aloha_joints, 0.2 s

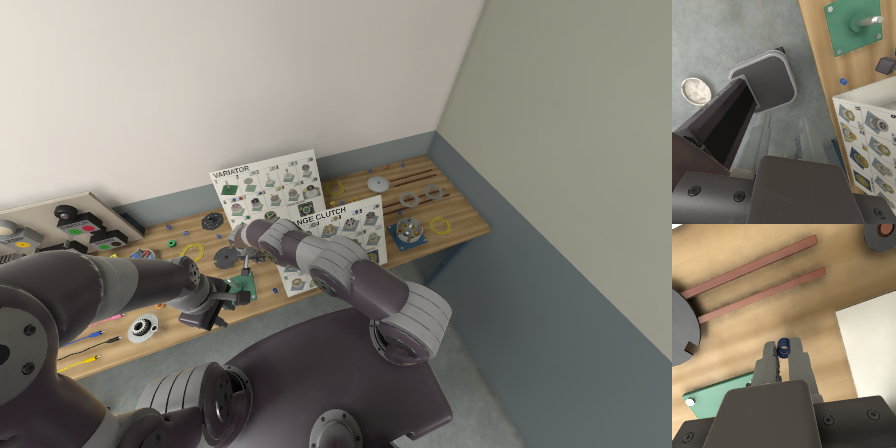R joints -36 80 18 37 -10 38 54, 519 116 892, 16 -2 -99, -17 -99 0, 14. L joints -4 -17 32 138 0 27 62, 241 178 1158, -1 0 -100, 85 -53 -1, 29. Torso joints 889. Base. Camera 10 -23 1754, 54 -20 -82, -34 -94 0
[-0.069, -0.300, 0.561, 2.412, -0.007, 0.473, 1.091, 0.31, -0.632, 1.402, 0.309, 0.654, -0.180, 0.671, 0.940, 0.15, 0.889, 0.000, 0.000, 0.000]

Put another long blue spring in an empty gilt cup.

[-0.069, -0.300, 0.561, 2.412, -0.007, 0.473, 1.091, 0.31, -0.636, 1.251, 0.362, 0.756, -0.180, 0.668, 0.936, 0.06, 0.889, 0.000, 0.000, 0.000]
